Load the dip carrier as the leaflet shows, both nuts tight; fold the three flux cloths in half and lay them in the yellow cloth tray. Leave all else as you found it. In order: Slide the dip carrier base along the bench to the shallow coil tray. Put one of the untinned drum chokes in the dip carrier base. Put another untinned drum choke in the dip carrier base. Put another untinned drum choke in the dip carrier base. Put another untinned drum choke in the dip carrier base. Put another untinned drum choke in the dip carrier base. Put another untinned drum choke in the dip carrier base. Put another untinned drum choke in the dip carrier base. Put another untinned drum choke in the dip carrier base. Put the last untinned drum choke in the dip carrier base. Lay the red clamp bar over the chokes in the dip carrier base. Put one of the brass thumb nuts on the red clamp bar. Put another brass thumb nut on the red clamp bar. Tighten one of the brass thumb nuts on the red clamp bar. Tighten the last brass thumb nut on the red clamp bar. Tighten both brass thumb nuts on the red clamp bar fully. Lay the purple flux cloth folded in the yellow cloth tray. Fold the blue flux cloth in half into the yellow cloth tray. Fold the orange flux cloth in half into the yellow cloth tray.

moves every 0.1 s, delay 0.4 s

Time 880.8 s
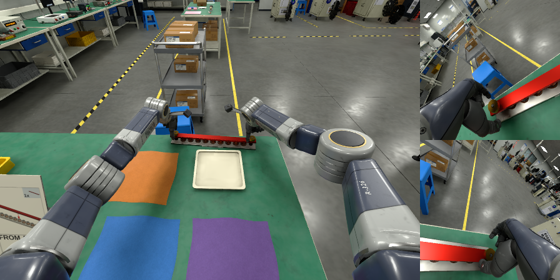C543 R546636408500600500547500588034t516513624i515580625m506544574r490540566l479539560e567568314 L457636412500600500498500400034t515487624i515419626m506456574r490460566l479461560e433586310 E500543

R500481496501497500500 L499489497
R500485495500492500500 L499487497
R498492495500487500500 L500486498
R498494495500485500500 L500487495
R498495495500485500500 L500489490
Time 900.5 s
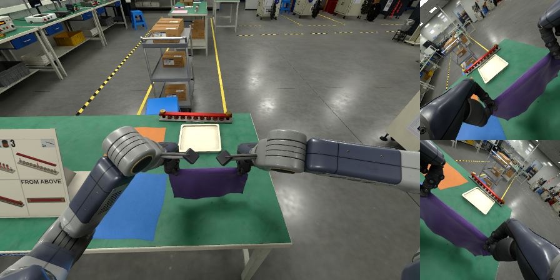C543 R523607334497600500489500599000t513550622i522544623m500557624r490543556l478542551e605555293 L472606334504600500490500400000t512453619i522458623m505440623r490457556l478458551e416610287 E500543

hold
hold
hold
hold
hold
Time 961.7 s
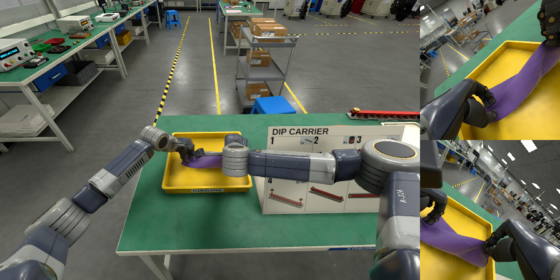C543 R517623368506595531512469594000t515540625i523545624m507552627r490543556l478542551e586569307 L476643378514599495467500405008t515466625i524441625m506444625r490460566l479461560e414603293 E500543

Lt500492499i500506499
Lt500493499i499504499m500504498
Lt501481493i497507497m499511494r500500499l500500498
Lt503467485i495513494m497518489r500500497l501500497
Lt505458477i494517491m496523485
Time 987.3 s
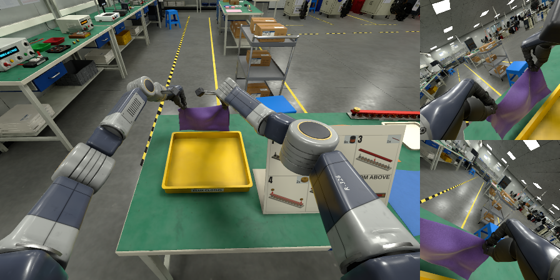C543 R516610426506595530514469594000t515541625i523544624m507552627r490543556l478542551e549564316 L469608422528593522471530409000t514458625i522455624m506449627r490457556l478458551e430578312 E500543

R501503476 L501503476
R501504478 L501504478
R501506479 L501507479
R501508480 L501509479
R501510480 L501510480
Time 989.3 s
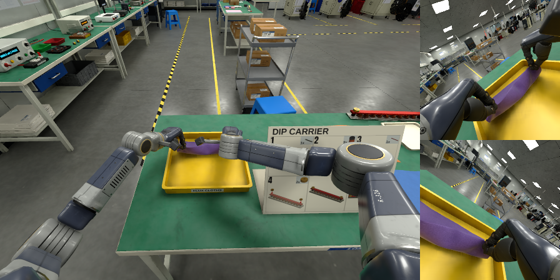C543 R517633388506595531513469594000t515541625i523544624m507552627r490543556l478542551e578574310 L470633385528593523472531409000t514458625i522455624m506449627r490457556l478458551e410610283 E500543

R500508488 L500508488
R500506490 L500507491
R501504493 L501505493
R501502495 L501503495
hold
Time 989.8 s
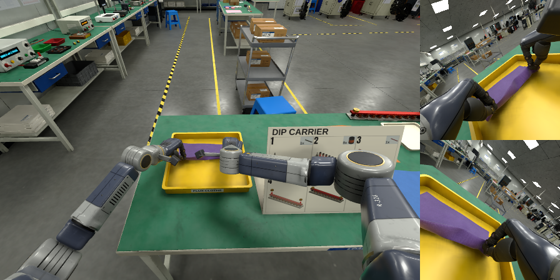C543 R517640381506595531514469594000t515541625i523544624m507552627r490543556l478542551e580578308 L470640377528593523472531409000t514458625i522455624m506449627r490457556l478458551e411616274 E500543

L500499498
R500499499
hold
hold
R500499497 L500500497
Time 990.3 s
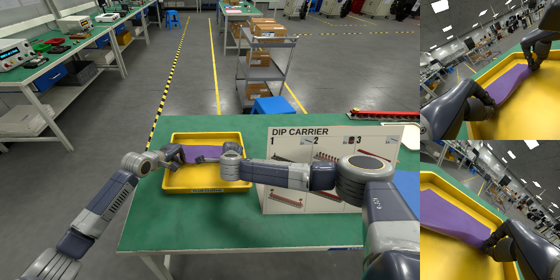C543 R517643378506595531513469594000t515541625i523544624m507552627r490543556l478542551e581580307 L470642374528593522472531409000t514458625i522455624m506449627r490457556l478458551e411619271 E500543

R501500495 L501500495
R501500493e502498500 L501500493
R501500491 L500500491
R502500489 L500500489
R502500488 L501500487
R502501488500499499500 L501500488
R501501490 L501500490
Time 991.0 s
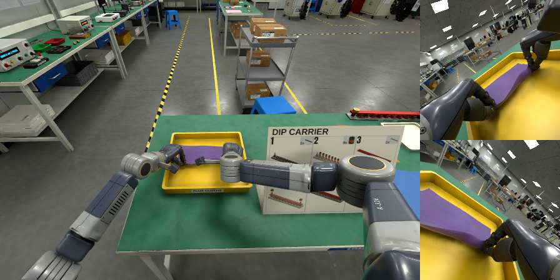C543 R517642376506595531513469594000t515541625i523544624m507552627r490543556l478542551e581580307 L470643372528593522471530409000t514458625i522455624m506449627r490457556l478458551e412620269 E500543

R501500493 L500500493
R501500494 L500500495
L500500496
hold
hold
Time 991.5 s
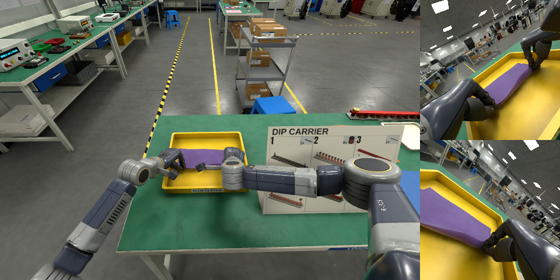C543 R518643371506595531512469594000t515541625i523544624m507552627r490543556l478542551e583580306 L470643367528593523472531409000t514458625i522455624m506449627r490457556l478458551e413622264 E500543

hold
Rt499506496m498508500
Rt497490499
Rt497489499m498508500
Rt500489500m498508499
Rm499507499
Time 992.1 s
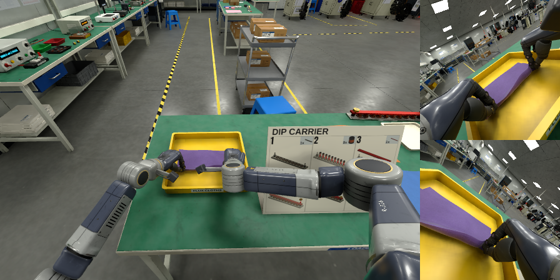C543 R518643369506595531512469594000t515541625i523544624m507552627r490543556l478542551e584581305 L470643365528593522472530409000t514458625i522455624m506449627r490457556l478458551e413623263 E500543

Rm499504499
hold
Rt502500500m500500499
hold
hold
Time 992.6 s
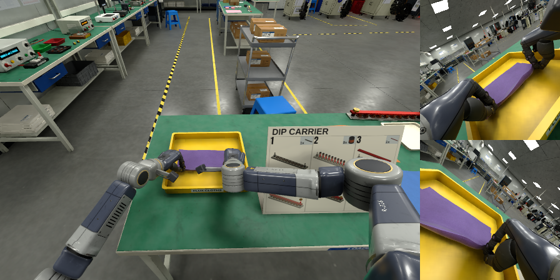C543 R518643369506595531512469594007t509527624i519534618m504564626r490543556l478542551e584581306 L470643365528593522472530409000t514458625i522455624m506449627r490457556l478458551e413623263 E500543

hold
Lt504476488m499507495
Lt499509499m498492500
hold
Lt499514500m499492500
Lt501508500i497508495m499492499
Lm500494499
Lm500496499
hold
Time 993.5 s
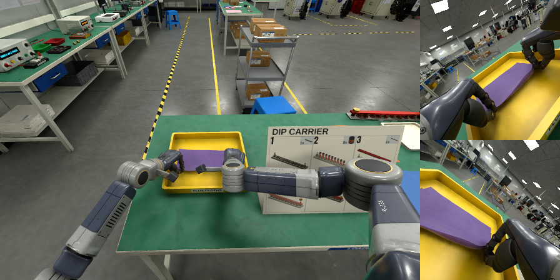C543 R518643369506595531512469594008t509526624i519533618m504565625r490543556l478542551e584581306 L470643365528593522472530409000t510467624i520462620m504442627r490457556l478458551e413623263 E500543

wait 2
R500499497 L500499498
R500499495 L500498497
R500499493 L500497495
R500499491e501498500 L500496494
R501499489500501501500e502498500 L500494493e496498499
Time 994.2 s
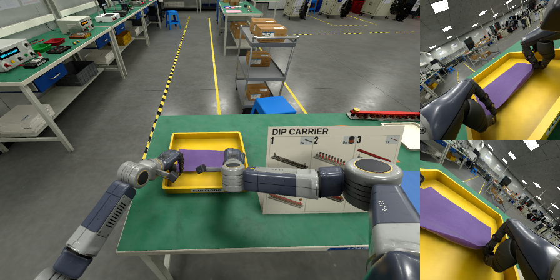C543 R518643369506595531512469594008t509526624i519533618m504565625r490543556l478542551e584581306 L470643365528593522472530409007t509473624i519467618m504435626r490457556l478458551e413623263 E500543

R501497488 L499492494e495498500
R501494489 L499491495
R501491491 L500491495
R500489493 L499491496
R500488494 L499490496
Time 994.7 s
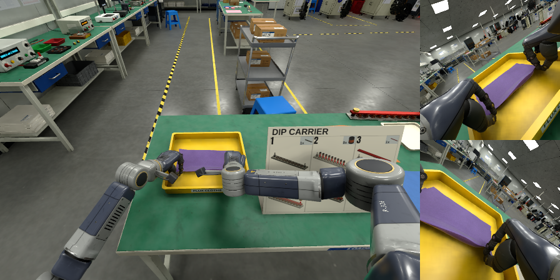C543 R518643366506595531513469594008t509526624i519533618m504565625r490543556l478542551e585580305 L470642363528593522471530409007t509473624i519467618m504435626r490457556l478458551e413623261 E500543

R499488496 L499490496
R500488497 L498490496
R500489498 L498492497
R500490498 L499493497
R500492499 L500494498
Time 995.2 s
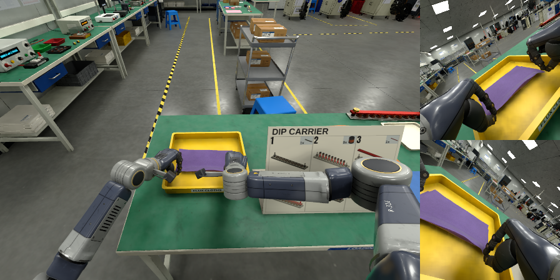C543 R518638361505595530513469594008t509526624i519533618m504565625r490543556l478542551e587579305 L469637361528593522472530409007t509473624i519467618m504435626r490457556l478458551e412623261 E500543

R500495499e499494502 L499496498
R500497499
hold
hold
hold
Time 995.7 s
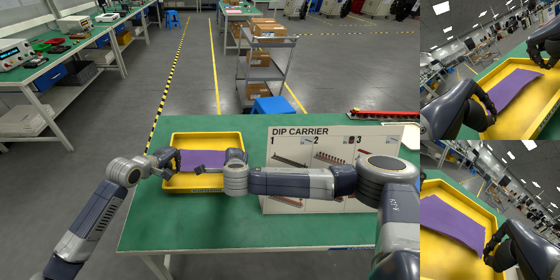C543 R518633360506595530513469594008t509526624i519533618m504565625r490543556l478542551e588577305 L469633360528593523472531409007t509473624i519467618m504435626r490457556l478458551e411622261 E500543

R499497495499499500500t506499500i505520506m502504500r500497510l501497509 L500496496499500501500t506502501i505480507m502496500r500503510l501502508
R499493491498498500500t506491500i507542507m502512500 L499492491t506510500i506458508m502488500
R498489487498497500500t504487500i505543506m502515500 L498488487498500502500t504513500i505457507m502486500l501502507
R497485483497496501500t501489500i501524502 L498486483497500502500i501476502l500500502
R496481479496495501500i499512500 L497482479497499503500i499488500l500500501
R495480475495494501500e507488498 L497479475496499503500i499495499m500498500
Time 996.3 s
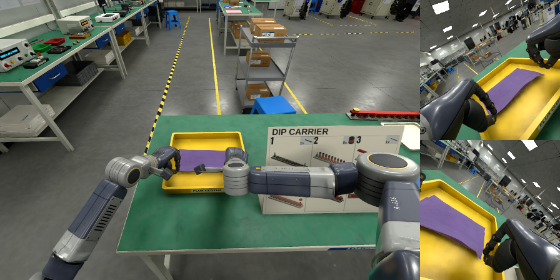C543 R518632360505595530513470594010t511526624i520536619m504566625r490542558l478541552e588576305 L468632359528594522471530409010t511474624i520464619m505434626r490458558l478459553e411622261 E500543

R494480473495493501500e505485499 L496479473496499503500
R494482472495493500500 L496482472496498504500
R494485471494493500500 L496485471495496504500e492494503
R494487470494492500500 L495487469495495504500e493494502
R494489469495491500500 L495489468495495504500e495496501
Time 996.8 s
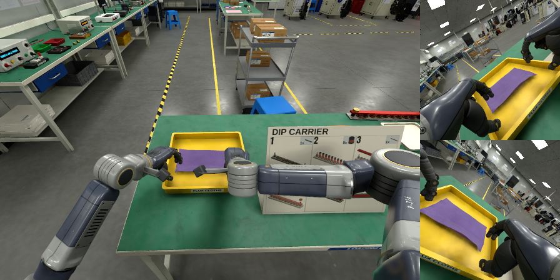C543 R516624350502597524505476597051t515513624i524579625m506581625r490540566l479539560e591571304 L467624349523596517471524407051t514486624i524421626m507420626r490460566l479461560e409621261 E500543

R493489468495491500500 L496489468495495504500e496496504
R493489468494492500500 L496489469495495504500e496495507
R493490468494492500500 L495490469495495504500e495494510
R493489469495491500500 L495490468495495504500e495492513
R493489469495491500500 L496489469496495504500e490486516
